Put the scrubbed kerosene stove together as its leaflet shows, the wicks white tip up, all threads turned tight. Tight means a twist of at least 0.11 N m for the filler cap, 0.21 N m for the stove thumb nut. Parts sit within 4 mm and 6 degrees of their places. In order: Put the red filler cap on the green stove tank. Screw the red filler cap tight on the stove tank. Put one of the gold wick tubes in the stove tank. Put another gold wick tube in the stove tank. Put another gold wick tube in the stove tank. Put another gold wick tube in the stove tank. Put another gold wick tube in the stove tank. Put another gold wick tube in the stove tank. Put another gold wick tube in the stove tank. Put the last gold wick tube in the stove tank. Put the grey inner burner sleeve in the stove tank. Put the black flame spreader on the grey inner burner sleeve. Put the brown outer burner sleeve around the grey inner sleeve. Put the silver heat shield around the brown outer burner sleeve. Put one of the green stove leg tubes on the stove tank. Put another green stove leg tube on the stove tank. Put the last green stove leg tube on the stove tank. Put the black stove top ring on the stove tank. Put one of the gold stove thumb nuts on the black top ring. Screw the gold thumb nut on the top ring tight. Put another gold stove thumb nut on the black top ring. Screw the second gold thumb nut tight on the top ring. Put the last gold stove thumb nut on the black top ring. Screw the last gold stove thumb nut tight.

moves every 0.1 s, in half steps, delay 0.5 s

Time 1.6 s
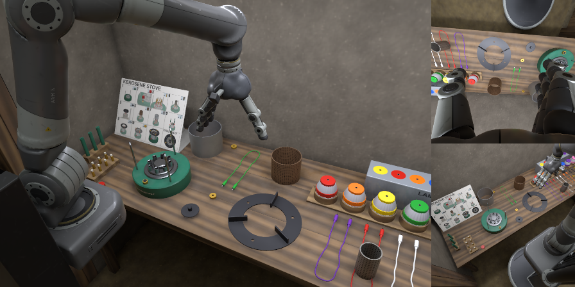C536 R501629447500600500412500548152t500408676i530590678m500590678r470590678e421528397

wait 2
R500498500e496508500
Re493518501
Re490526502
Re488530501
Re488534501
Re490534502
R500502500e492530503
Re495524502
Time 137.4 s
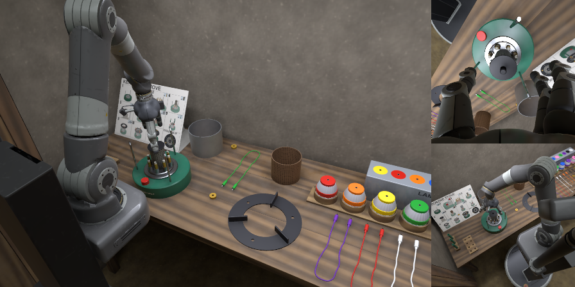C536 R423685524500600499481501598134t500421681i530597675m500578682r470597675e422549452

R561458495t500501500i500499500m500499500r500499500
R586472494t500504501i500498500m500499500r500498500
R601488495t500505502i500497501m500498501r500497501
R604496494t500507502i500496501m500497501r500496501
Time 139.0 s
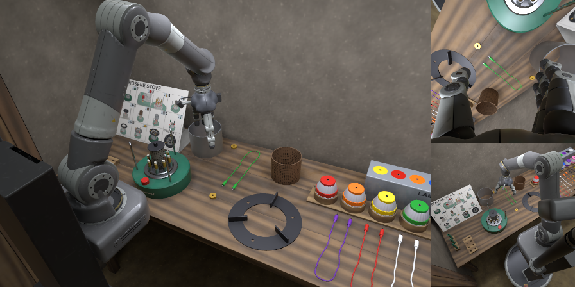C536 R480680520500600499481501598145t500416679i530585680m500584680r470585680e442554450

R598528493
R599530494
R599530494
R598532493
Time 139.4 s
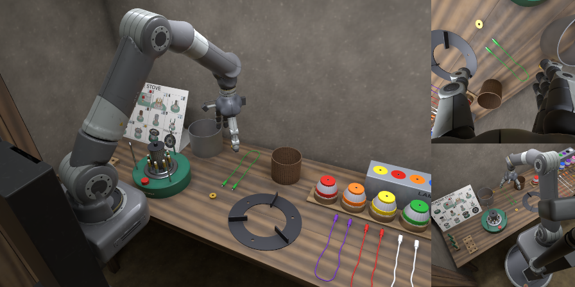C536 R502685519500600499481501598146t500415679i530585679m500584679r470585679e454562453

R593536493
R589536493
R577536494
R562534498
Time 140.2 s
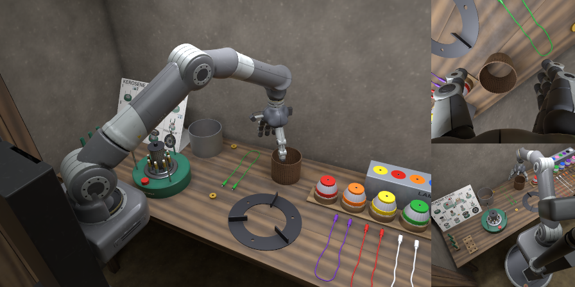C536 R545698516499600500481500598152t500411676i530587678m500587678r470587678e477589457

R498502499
R498502499
hold
hold
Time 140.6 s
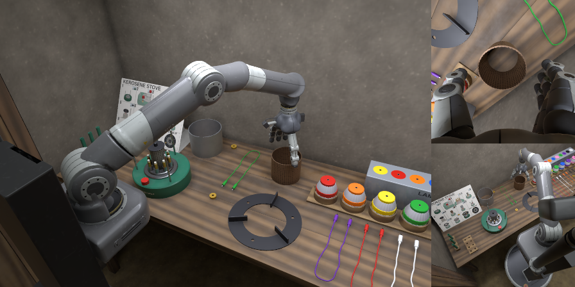C536 R555705516499600500481500598152t500411676i530587678m500587678r470587678e483600459

R498516499t500504500i500496500m500496500r500496500
R499530497t500512500i500488500m500488500r500489500
R501536498t500512500r500489500
R500530500t500510500i500489500m500489500r500490500
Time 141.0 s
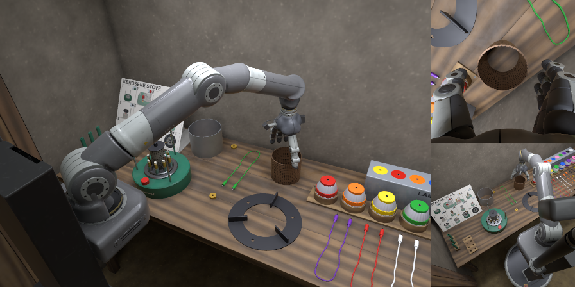C536 R555706516500600500481500598152t500411676i530587678m500587678r470587678e483601459

R500522500t500507500i500489500m500489500r500490500
R500516500t500505500i500490500m500490500r500490500
R500510500t500506500i500496500m500496500r500497500
Rt500502500i500497500m500502500r500496500
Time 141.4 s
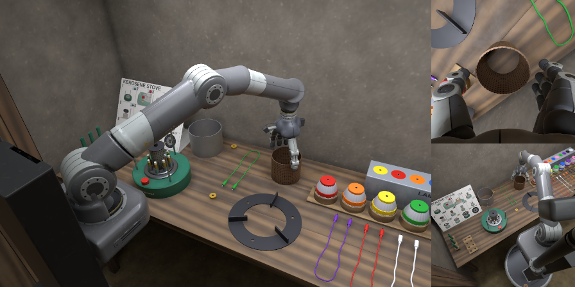C536 R555711515500600500481500598137t500418676i530579679m500579679r470579679e483602459

Rt500501501m500498500r500499500
Rt500507501i500495500m500492500r500496500
Rt500513502i500493501m500489501r500494501
Rm500491501
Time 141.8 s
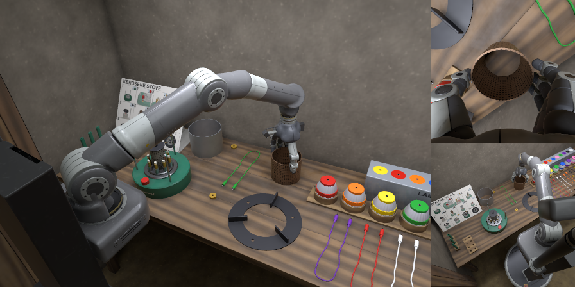C536 R555715515500600500481500598119t500426677i530567678m500568678r470568679e484605460

Rt500517501i500491500m500485501r500491500
hold
Rm500484500
Rt500514501i500493500m500485501r500494500
R500496500t500511501i500495500m500489501r500496500
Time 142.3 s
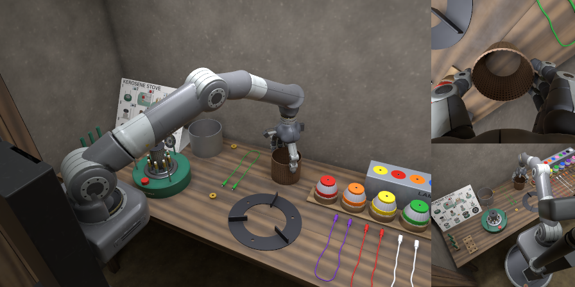C536 R555715515500600500481500598116t500429677i530562679m500568678r470563679e484605460

R498480499t500510501i500496500m500490501r500498500
R493458501t500508501i500497500m500491501
R472438502t500507501i500498500r500499500
R449428503t500506501m500492501
R430430505i500498500r500499500
R419436506t500505501
R412444505
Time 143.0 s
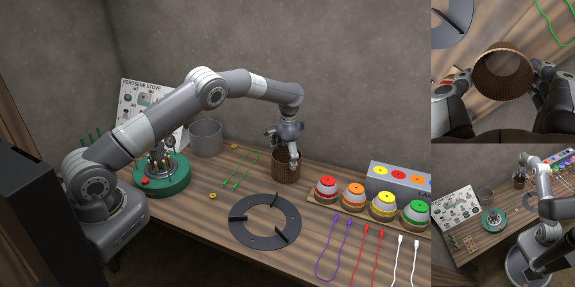C536 R555713515500600500481500598116t500428676i530561678m500568678r470562679e484604459

R410448506
R407452507
R407456507
R404458508t500507501
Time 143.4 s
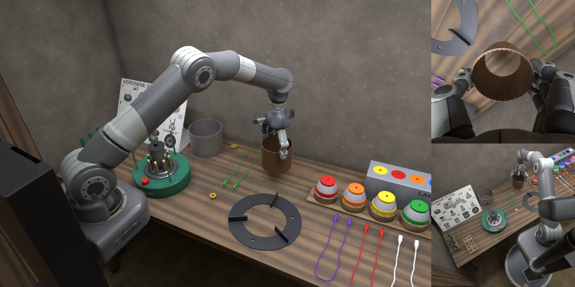C536 R545700516501600500481500598117t500428676i530561678m500568678r470562679e477588457

R404458508
R405460506
R405462506
R404464508
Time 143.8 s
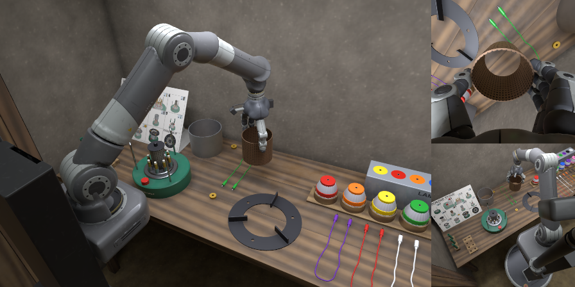C536 R523687517501600501481500598117t500427676i530561678m500567678r470562679e465571454

R402466508
R402468507
R402468507
R402468507
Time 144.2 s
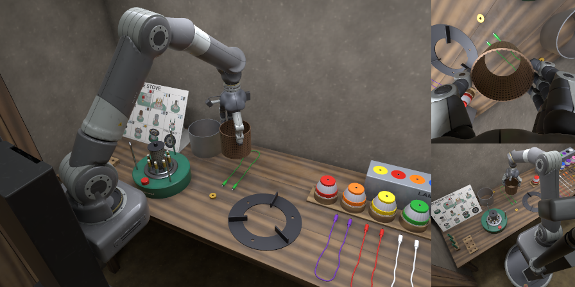C536 R504679518501600501481500598117t500427676i530561678m500567678r470562679e452560451

R402470508
R402472508
R401474506
R399476505
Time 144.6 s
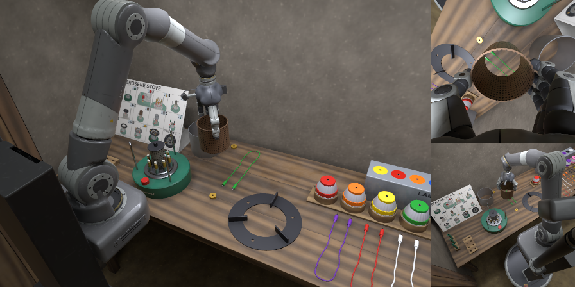C536 R480670520501600500481500598117t500427676i530561678m500567678r470562679e439551446

R401476506
R402480507
R404484508
R416492507
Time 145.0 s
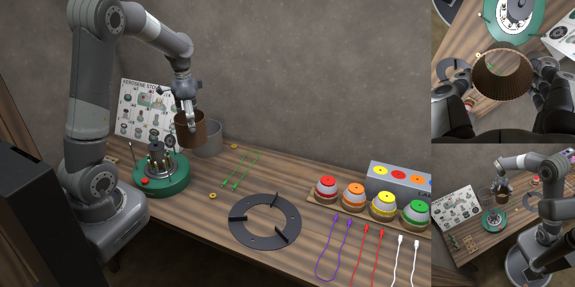C536 R461665521501600500481500598117t500427676i530561678m500567678r470562679e428546442

R432498506
R456510502
R475520501
R490518502
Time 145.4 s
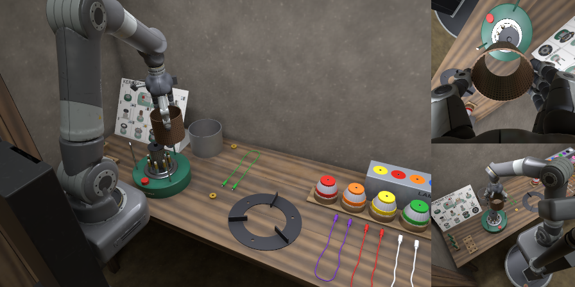C536 R439660523501600500481500598117t500427676i530561678m500567678r470562679e420543438

R499508502
R502502501
R501500498
hold
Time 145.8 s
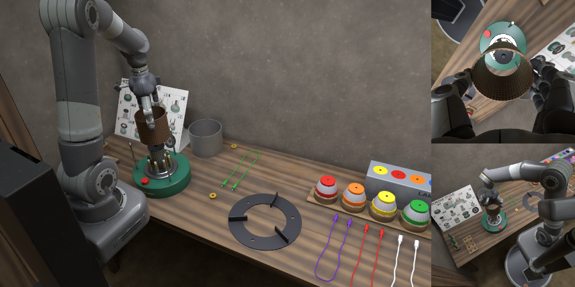C536 R423660524501600500481500598117t500427676i530561678m500567678r470562679e416543437

hold
R501524498
R501552498
R501566498
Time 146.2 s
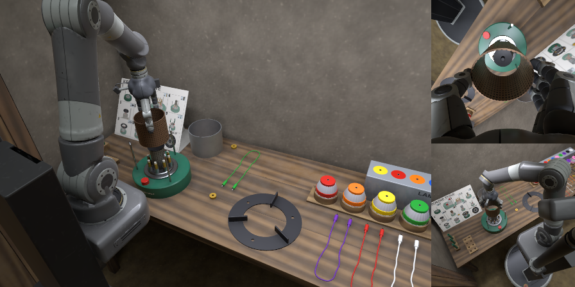C536 R423662524500600500481500598117t500427676i530561678m500567678r470562679e417543439

R501568498
R498568499
R498568499
R500564500
R501558498
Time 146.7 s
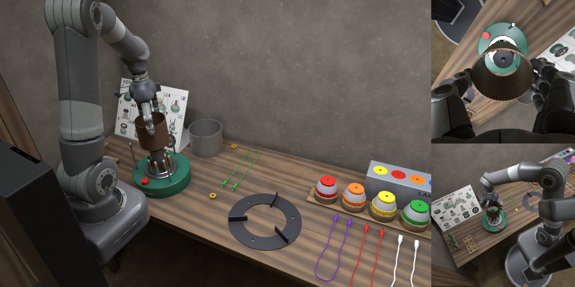C536 R423667524500600500481500598117t500427676i530561678m500567678r470562679e418544441

R501546498
R500532500e512512520
R500524500e511510514
R500522500e505508512
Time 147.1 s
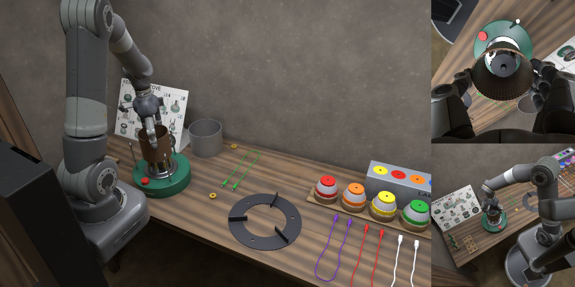C536 R423683523500600500481500598117t500427676i530561678m500567678r470562679e421548450

R500520500e504508511
R498516499
R500508500
R500502500
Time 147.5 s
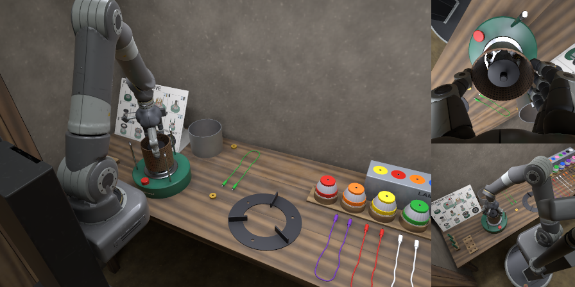C536 R423693523500600500481500598117t500427676i530561678m500567678r470562679e424552456

hold
hold
R500500500t500505501i500499500m500493501
R500502500t500502500m500498500r500499500
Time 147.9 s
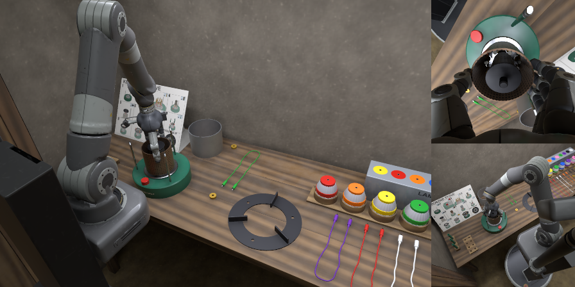C536 R423697523500600500481500598117t500427676i530561678m500567678r470562679e425554459

Rt500499500i500501500m500501500r500501500
Rt500498500i500502500m500502500r500503500
Rt500497500i500504500m500503500r500504500
Rt500496500i500505500m500504500r500505500
Rt500490500i500515500m500511500r500514500
Ri500515500m500511500r500515500
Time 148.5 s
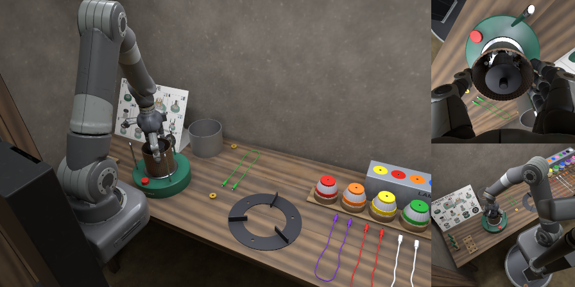C536 R423698523500600500481500598117t500427676i530561678m500568678r470562679e425554459

Ri500512500
Ri500506499r500505499
hold
R500494500t500501500
R501478498
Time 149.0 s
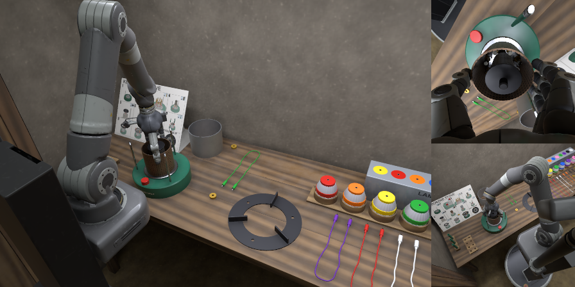C536 R423698523500600500481500598126t500423676i530566679m500572678r470567679e425554459

R501464498
R501462498
R500468500
R499478502
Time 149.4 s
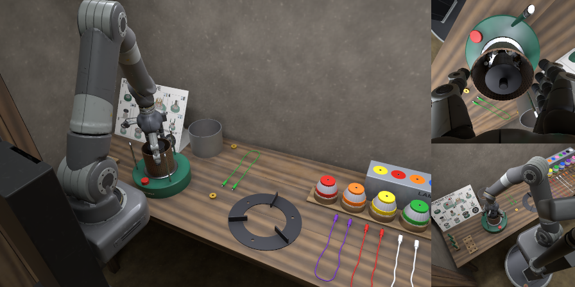C536 R423698523500600500481500598143t500415676i530581678m500582678r470581678e425554459

R500486500
hold
hold
hold
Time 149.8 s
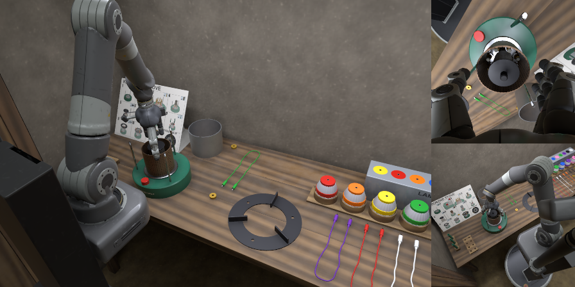C536 R423691523500600500481500598142t500416676i530582678m500582678r470581678e424551455

hold
Rt500499500r500501500
Rt500492497i500508498m500508498r500508498
Rt500479491i500521492m500521492r500521492
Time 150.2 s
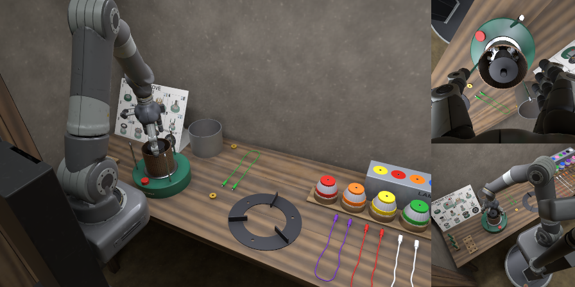C536 R423688523500600500481500598142t500416676i530582678m500582678r470581678e423550453

Rt500470484i500530486m500531486r500531486
Rt500474484i500528484m500528484r500528484
Rt500482488i500518489r500518489
Rt500490492m500508494
Rt500494495
hold
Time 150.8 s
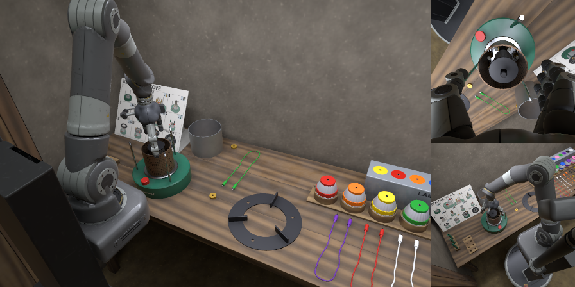C536 R423688523500600500481500598150t500413675i530586677m500586677r470586677e423550453

R501492498t500506506i500493503m500493504r500493503
R503470490t500512510i500487508m500487508r500487508
R508444484t500512510i500488508m500488508
R520426492t500503502i500499500m500500499r500500499
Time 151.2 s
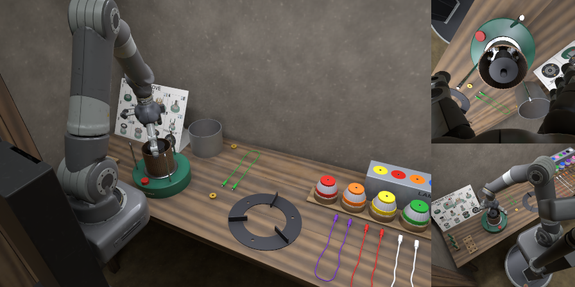C536 R423688523500600500481500598152t500383658i530618661m500617661r470618661e423550453

R535426511500498500500t500500501i500499501m500499501r500498501
R555448541500494500500t500501501i500499501m500498501r500498501
R571470563500492500500t500507504i500495503m500494504r500494504
R579486574498492499500t500504502i500497502m500497502r500497502
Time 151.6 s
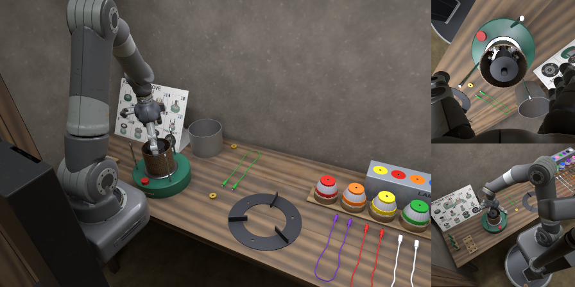C536 R423685523500600500481500598152t500385661i530612664m500612664r470612664e422548450

R581492575498492499500t500505504r500500499
R577498573500492500500t500508505i500497501m500497501r500499500
R577502573502494501500t500499499i500501500m500501500r500502499
R580506572503494499500t500497498i500501500m500501500r500500501
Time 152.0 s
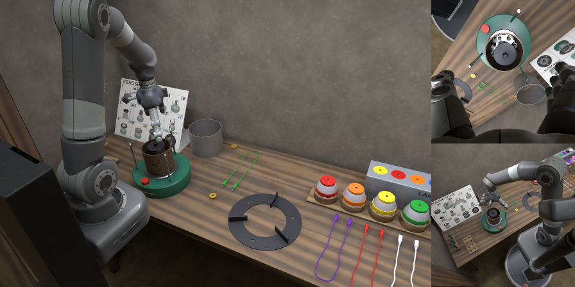C536 R430671525500600501478499598152t500389664i530608667m500608667r470608667e422545444

R580508572501492498500i500501500m500501500
R577516573501492498500
R570528569503492499500r500499501
R552554557503494499500
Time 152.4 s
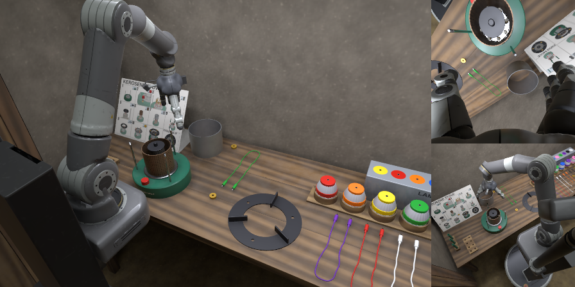C536 R445668539500600500473500596152t500395668i530605669m500605669r470605668e431553455

R530576547
R507590539501498498500
R494592533
R488586528
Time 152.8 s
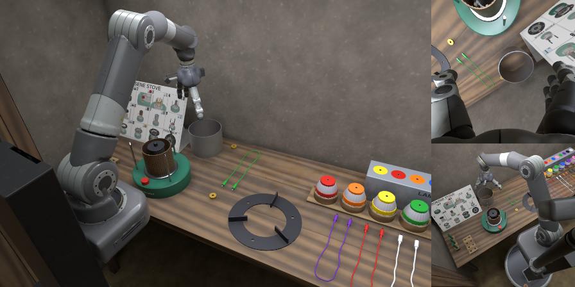C536 R465670557500600500467500594152t500394667i530605669m500605669r470605668e441566469

R491572522
R494554517
R495538509
R496522503
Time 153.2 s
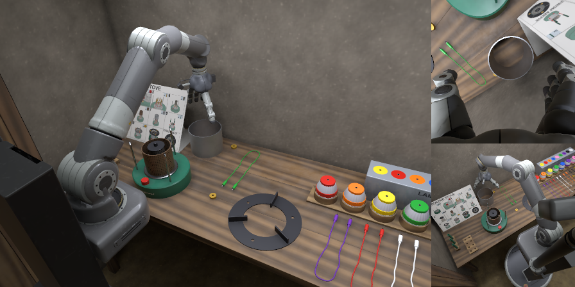C536 R472682567500600500464500593152t500393667i530605669m500605669r470605669e446581480

R499508502502500501500
R500502500
hold
hold
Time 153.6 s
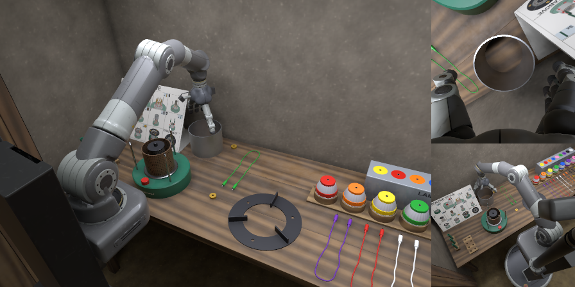C536 R471700573500600499464501593152t500393667i530605669m500605669r470605669e447591487

R501516498t500501501i500498501m500498501r500499501
R501532498t500510507i500490507m500490507r500490507
R501536498t500512508i500488508m500488508r500488508
R500530500t500514507i500488507m500488507r500487507
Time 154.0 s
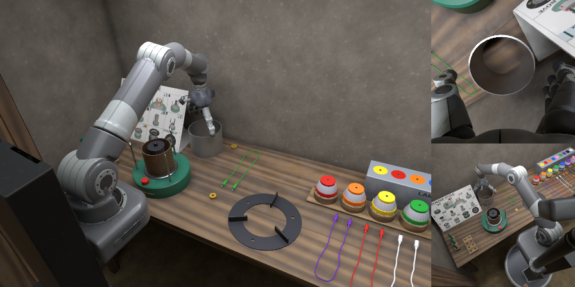C536 R470704574500600500464500593152t500393667i530605669m500605669r470605669e447593487

R500522500t500515504i500487504m500487504r500487504
R500516500i500488502m500487502r500488502
Rt500498499i500494501m500494501r500494501
R500504500t500484493i500501500m500499501r500501500
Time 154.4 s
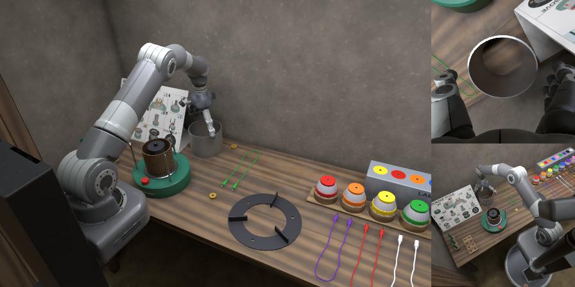C536 R470707574500600500464500593152t500395668i530602671m500602671r470603671e448594488

R500502500t500491497i500500501m500496502r500500501
Rt500501501i500495502m500492503r500495502
Rt500511504i500491502m500490503r500492502
Ri500493502
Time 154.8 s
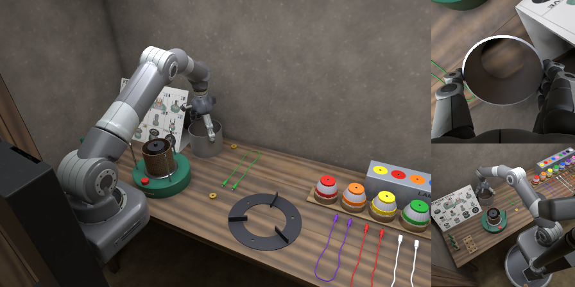C536 R471712574500600500464500593152t500411675i530585678m500588677r470585678e448597489

Rt500516507i500488500m500485501r500488500
Rt500515507i500489500m500483501r500488500
Rt500516507m500483501
Rt500517507i500493500m500486502r500492500
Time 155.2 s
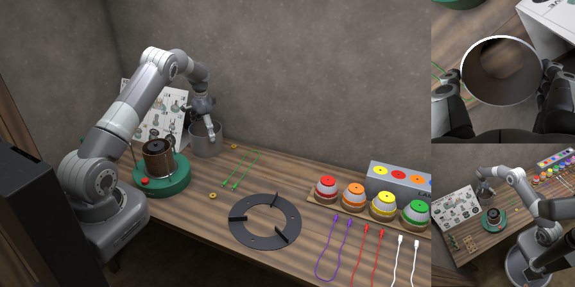C536 R471712574500600500464500593152t500401672i530583679m500585679r470583679e448597489

Rt500516507i500494500m500487502r500494500
Rt500515506i500495500m500488502
R501500498t500513506r500494501
R501482498t500512505r500494501
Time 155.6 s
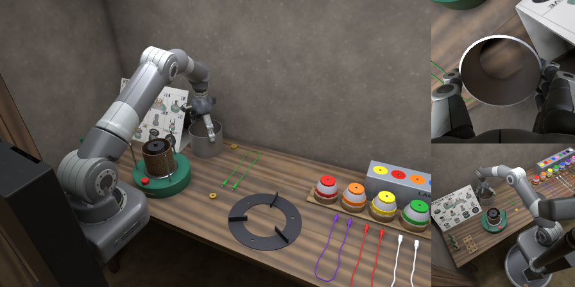C536 R471712574500600500464500593152t500404673i530575680m500581678r470576679e448597489

R501458498t500511504i500495501m500488502
R498428499t500510504r500495501
R496410496500502500500
R491400491500504500500t500509504i500496501m500489502
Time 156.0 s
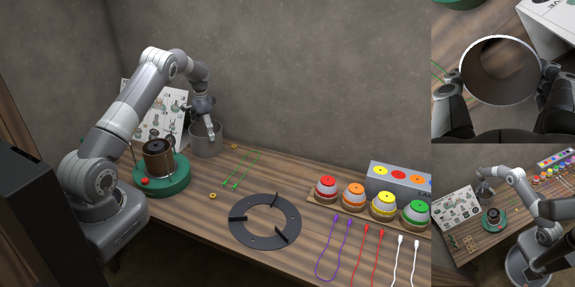C536 R470712574500600500464500593152t500404674i530576678m500581677r470576678e448597489

R487400487500506500500t500508504m500490502r500496501
R482400482499506502500
R476404477497506501500t500508504
R471408469498506499500t500509504e482442460
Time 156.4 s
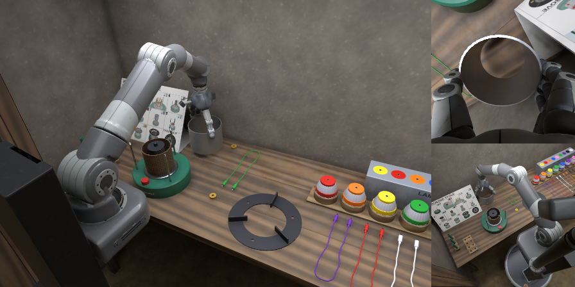C536 R471706574500600500464500593152t500404674i530576678m500581677r470576678e447592487

R465412462500506500500t500511505e479438453
R460418455499506502500m500489503r500495501e472440450
R452428449497508501500i500495501e466442447
R444438442497508501500
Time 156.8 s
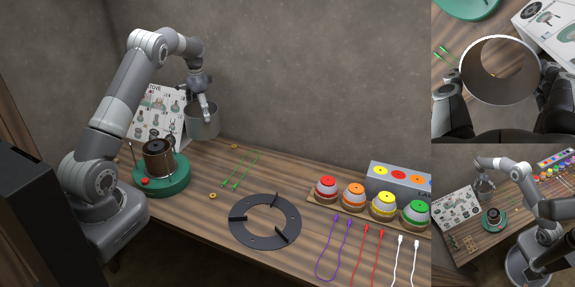C536 R468682571500600501467499595152t500403673i530576678m500581677r470576678e443579480

R439448438497508501500m500488502
R438460433498508499500t500512505i500494501r500494501
R432470430500508500500
R429482428499508502500t500511504
